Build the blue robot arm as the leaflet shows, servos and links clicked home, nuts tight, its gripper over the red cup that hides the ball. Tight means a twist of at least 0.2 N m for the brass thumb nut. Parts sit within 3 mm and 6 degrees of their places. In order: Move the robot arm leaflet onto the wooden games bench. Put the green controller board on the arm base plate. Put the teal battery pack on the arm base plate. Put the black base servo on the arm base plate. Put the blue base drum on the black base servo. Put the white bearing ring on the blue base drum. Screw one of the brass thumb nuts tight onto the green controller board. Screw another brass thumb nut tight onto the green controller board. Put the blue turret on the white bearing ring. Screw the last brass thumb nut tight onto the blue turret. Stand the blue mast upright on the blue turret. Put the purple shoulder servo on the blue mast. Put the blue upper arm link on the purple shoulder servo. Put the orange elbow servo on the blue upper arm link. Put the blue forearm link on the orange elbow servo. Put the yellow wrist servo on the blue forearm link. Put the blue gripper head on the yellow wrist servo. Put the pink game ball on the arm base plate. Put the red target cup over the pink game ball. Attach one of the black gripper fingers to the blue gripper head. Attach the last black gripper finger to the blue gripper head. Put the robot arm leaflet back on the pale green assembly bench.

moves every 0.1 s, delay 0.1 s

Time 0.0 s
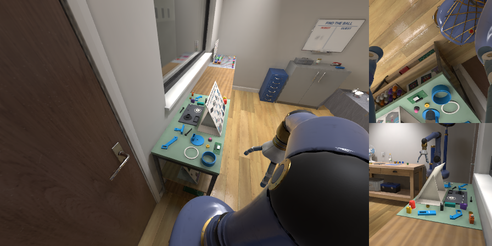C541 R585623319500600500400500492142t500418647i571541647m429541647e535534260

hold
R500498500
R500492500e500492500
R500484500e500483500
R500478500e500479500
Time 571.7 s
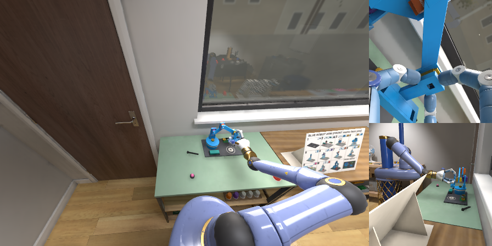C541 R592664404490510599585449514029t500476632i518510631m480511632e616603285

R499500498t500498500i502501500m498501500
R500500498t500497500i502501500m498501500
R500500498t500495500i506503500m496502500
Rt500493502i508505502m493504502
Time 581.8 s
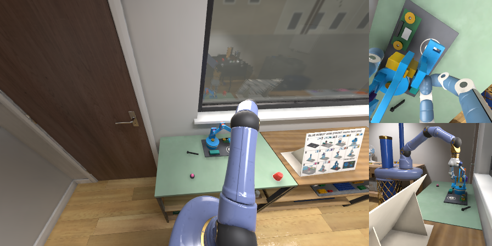C541 R592662400500600500509500400047t500418643i502505644m499492638e554575333

Rt500507503
Rt500506502
hold
hold
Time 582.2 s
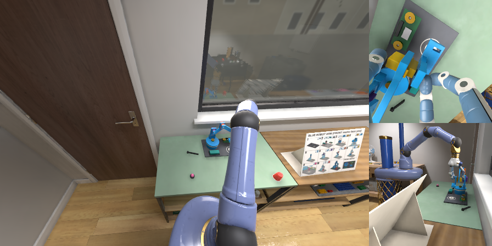C541 R592662400500600499509499400043t500425646i503504644m500492638e554575333

R500489497i499497498
R501479494
R501475492
R501478492t500501501
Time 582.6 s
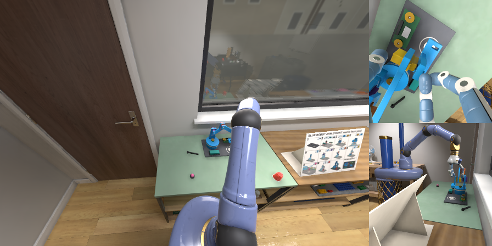C541 R593656398500600500509500400044t500425646i503503644m503490635e553572332

R500487495
R500495498t500501500
Rt500501500
hold
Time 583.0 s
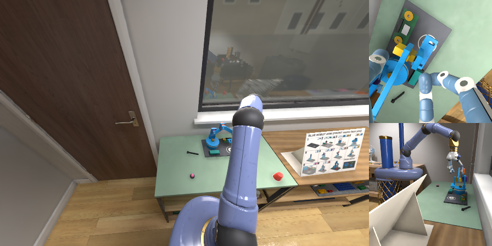C541 R593651396500600500509500400043t500426647i503503643m504490635e552568329

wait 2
R498495489500498500500t500516500i519510503m473523512
R495492476500496500500t500522500
R486498465500492500500t500520499
R475508459500488500500t500514500i507504501
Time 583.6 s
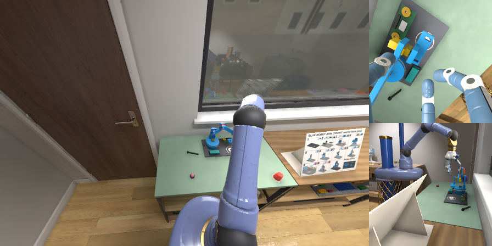C541 R592650391500600500512500401044t500441647i515509646m487505644e551563325

R462515462499484500500t500511500
R452518467499482500500t500512500
R446521473499480500500t500512500e484483480
R445522476499479500500t500512500
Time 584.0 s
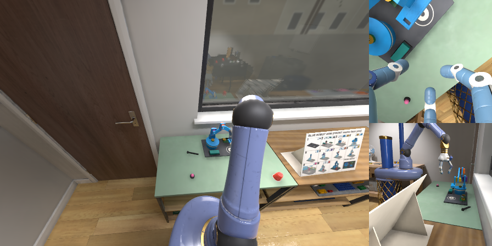C541 R577656375500600500533500406046t500458647i522513646m478512646e543551314

R445522477500478500500t500512500
R445522477500478501500t500502499i497498499m504498499
R445521477499478501500t500501500i501500500m500501500
R446522478499479501500t500502500i499500500m501500500
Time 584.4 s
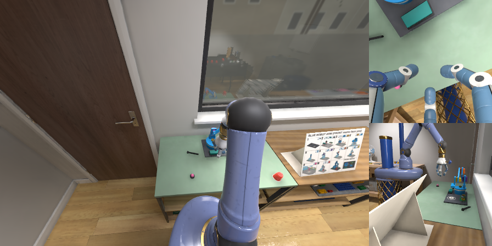C541 R553666365501600501562500422037t500471647i522512646m478512646e536547308

R447522478500481501500t500507499i496498498m504498498
R448521478500482501500t500501500i501501500m499501500
R453519481500485500500t500501501m498501501
R459519483500487500500
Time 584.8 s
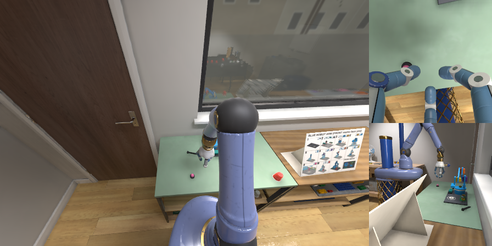C541 R529675355500600500583500444031t500474646i519511645m481511645e528547307

R467519486500490501500t500501500
R475518490500494501500
R486517494500497501500
R495516497
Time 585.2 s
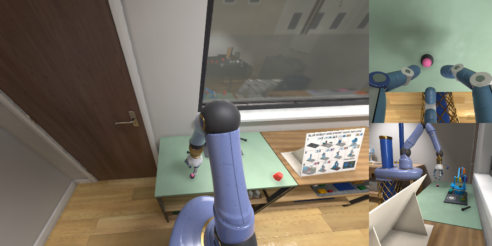C541 R514684349500600500590500457035t500474647i522513646m478513647e521550310

R500509499
R500503500500500500500
hold
hold
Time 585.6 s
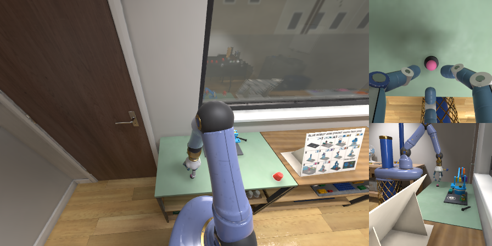C541 R513688348500600500591500458035t500474647i522513646m478513647e519552313

hold
hold
Rt500503501
hold
Rt500504501
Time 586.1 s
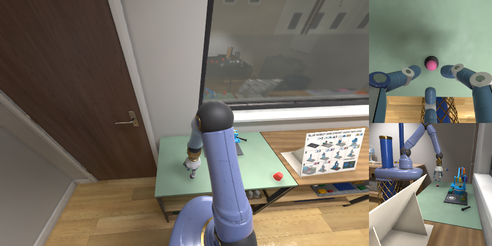C541 R513688349500600500591500458034t500476647i522513646m478513647e519552313

Rt500505500
Rt500505499
hold
hold
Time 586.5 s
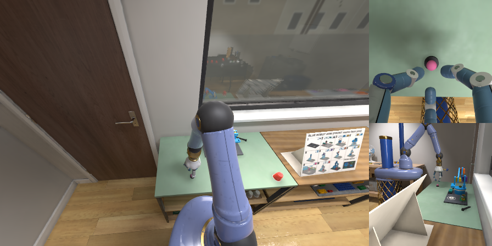C541 R513688349500600500591500458030t500482647i522513646m478513647e519552313

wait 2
R498510500
R497520500
R497523501
R498521500
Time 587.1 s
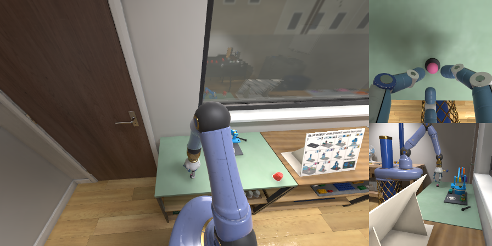C541 R512693349500600500591500458030t500482647i522513646m478513647e518555316

R499517500
R500512500
hold
R500501499
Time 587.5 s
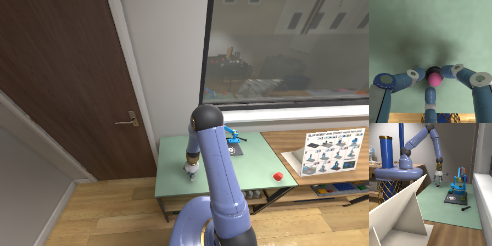C541 R512700349500600500591500458030t500482647i522513646m478513647e517561322

hold
R500500500
Rt500503501i498498501m503499501
hold
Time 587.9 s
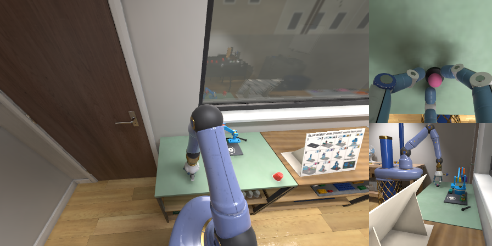C541 R512701349500600500591500458030t500482647i522513646m478513647e517561322

Rt500504500
Rt500504499i497499500m503498500
Rm503498500
Ri497499501m503498500
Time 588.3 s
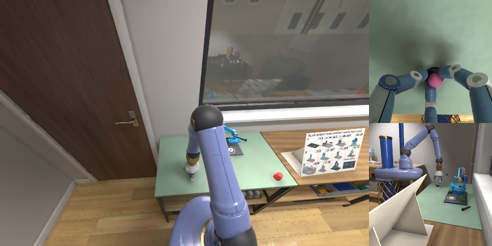C541 R512701349500600500591500458022t500487647i519511647m481511648e517561322

Ri497498500m504497499
Ri497498500m504497499
Ri496498499m505497498
Rm506498498
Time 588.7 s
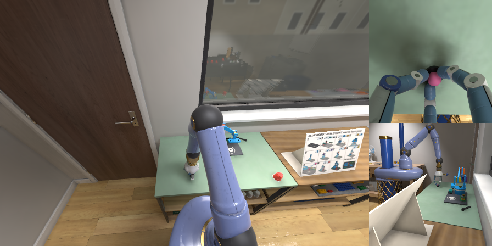C541 R512700349500600500591500458018t500488647i518510648m484508648e517561322

Ri495499499m507499498
Ri494499498m507500497
Ri493499498m508500497
R501498500t500501500i492500497m508501497
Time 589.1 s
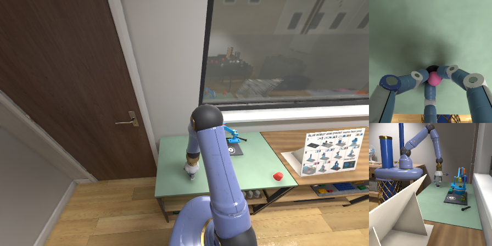C541 R512700349500600500591500458017t500488647i518509648m485508647e517561322

R501488501
R505478502501501500500
R519478507506506501500
R534484514511510502500
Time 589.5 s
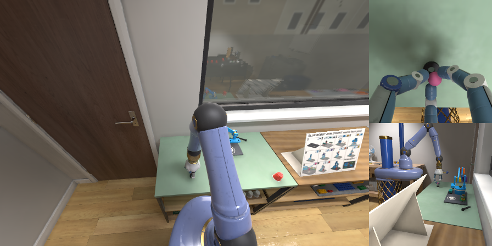C541 R514694350500600502590501457017t500489647i518510648m485509647e518557319

R544491519515514503500
R547496520517516503500
R548499519518517505500e554501502
R546500518520517507500e562506501
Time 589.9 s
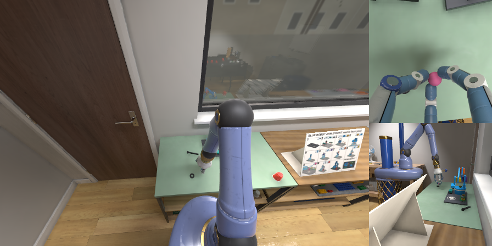C541 R532691358498597525578517440017t500489647i518510648m485510647e533553316

R545501518520517508500e566512499
R543501518520517509500e567518496
R543501518521517511500e569523492
R543501517521515513500e568528488
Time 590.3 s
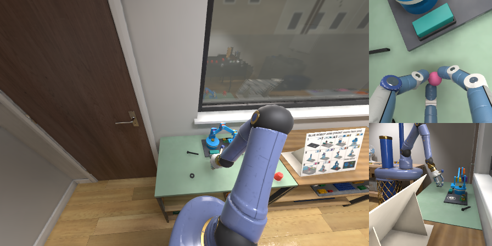C541 R554691368497583556555548431017t500489647i518510648m485510647e567560315

R543501518520514514500e568533482
R544502519520514515500e567539476
R546502520520512516500e562543471
R546502520520511516500
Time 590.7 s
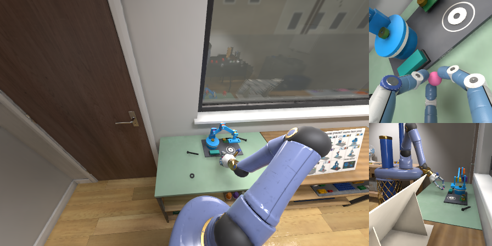C541 R571691375495566575531573439017t500489647i518510648m485510647e588571309

R542502519517509514500
R538503518514506512500
R530504518511504509500e526537476
R522505518508503506500e520535480
